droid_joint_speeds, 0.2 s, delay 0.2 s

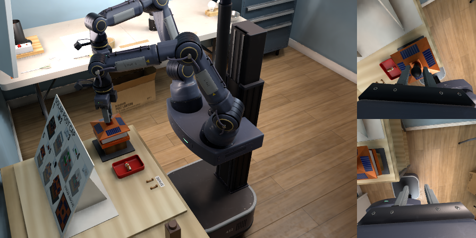R joints -10 12 4 86 -20 88 16, 427 -217 228, 0 0 -100, 1 -100 0, 42. L joints -47 41 -28 70 0 81 173, 496 12 172, 0 0 -100, -51 -86 0, 34. Torso joints 419. Base. Camera 731 1054 978, -36 -69 -62, -88 47 -1

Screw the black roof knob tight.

[0.00, 0.00, 0.00, 0.00, 0.00, 0.00, 0.00, 0.62, 0.00, 0.01, 0.00, -0.02, 0.00, 0.01, 0.02, 0.82, 0.000, 0.000, 0.000, 0.00]
